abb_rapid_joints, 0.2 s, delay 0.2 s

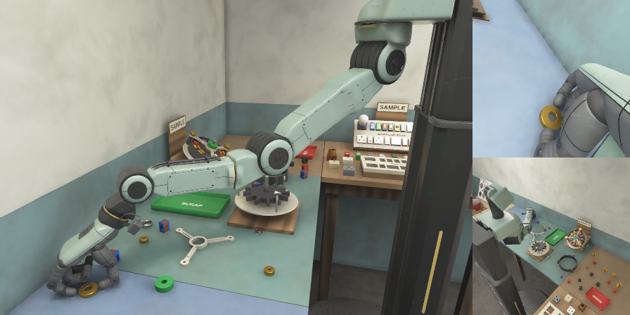R joints -40 52 40 1 -55 5, 682 546 -2, -4 6 -100, 81 59 1, 26, tips 22 25 129, 22 87 130, 8 53 89, -13 48 79. Torso joints 554. Base. Camera 204 1029 512, 26 -91 -32, -96 -27 0
MoveAbsJ [-40.4,52.0,40.3,0.6,-54.8,5.4], vmax, fine, tool0;
g_MoveTo 25.9;
Set_thumb [21.9,24.8,128.9];
Set_index [22.4,87.0,130.2];
Set_middle [8.1,52.5,89.2];
Set_ring [-13.5,48.4,79.3];
Set_torso [554.1];
Set_base [0.0,0.0,0.0];

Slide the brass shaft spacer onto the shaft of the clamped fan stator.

MoveAbsJ [-40.4,52.0,39.7,0.6,-54.5,5.3], vmax, fine, tool0;
g_MoveTo 17.2;
Set_thumb [22.1,29.5,128.8];
Set_index [22.7,79.1,130.1];
Set_middle [8.1,53.1,88.6];
Set_ring [-13.5,48.3,79.0];
